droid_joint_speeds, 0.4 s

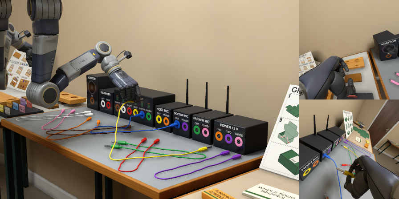R joints -76 2 70 111 -44 -100 88, 394 -301 135, 22 -5 -97, -1 -100 5, 0, tips 18 36 105, 19 57 107, 7 45 63, -10 42 56, -22 42 51. L joints 92 7 -34 120 37 -90 -20, 356 419 213, 21 -13 -97, -92 -36 -15, 12, tips 17 -28 106, 17 -66 108, 6 -43 74, -10 -40 66, -21 -39 60. Torso joints 681. Base. Camera -678 -1670 504, 63 75 -20, 76 -64 0

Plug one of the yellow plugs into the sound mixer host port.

[-0.09, 0.42, -0.32, -0.46, -0.45, -0.04, 0.40, 1.00, 0.000, 0.000, 0.000, 0.000, 0.000, 0.000, 0.000, 0.000, 0.000, 0.000, 0.000, 0.000, 0.000, 0.000, 0.000, 0.00, 0.00, 0.00, 0.00, 0.00, 0.00, 0.00, 0.88, 0.000, 0.000, 0.000, 0.000, 0.000, 0.000, 0.000, 0.000, 0.000, 0.000, 0.000, 0.000, 0.000, 0.000, 0.000, 0.000, 0.000, 0.000, 0.000]
